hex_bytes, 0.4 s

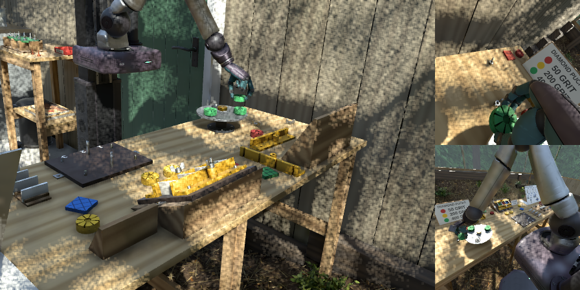R 116 386 1578, 1 100 0, 97 -1 -25, 41, tips 15 18 124, 24 73 125, 6 74 125, -10 42 57, -22 42 51. Base. Camera 501, 2 36 93, 100 -7 0

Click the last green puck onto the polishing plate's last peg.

6895508608148027CDB8C800800800800800800800800800800800800800800800800800800
